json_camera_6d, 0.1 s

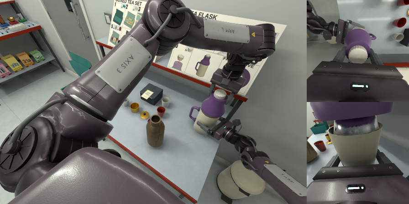R 289 92 731, -56 -47 69, 82 -43 37, 99. L 294 -22 600, 1 66 75, -74 -50 45, 69. Base. Head 41 48. Camera 699, 0 -67 -75
{"right": {"position": [0.289, 0.092, 0.731], "rotation": [-0.120, -0.774, -0.622, 0.823, -0.428, 0.374], "gripper": 0.099}, "left": {"position": [0.294, -0.022, 0.600], "rotation": [-0.669, 0.560, -0.488, -0.743, -0.497, 0.448], "gripper": 0.069}, "base": [0.000, 0.000, 0.000], "head": [0.717, 0.837]}

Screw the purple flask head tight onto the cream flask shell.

{"right": {"position": [0.289, 0.094, 0.732], "rotation": [-0.121, -0.778, -0.617, 0.823, -0.426, 0.376], "gripper": 0.090}, "left": {"position": [0.293, -0.018, 0.605], "rotation": [-0.670, 0.560, -0.488, -0.743, -0.498, 0.448], "gripper": 0.059}, "base": [0.000, 0.000, 0.000], "head": [0.716, 0.837]}
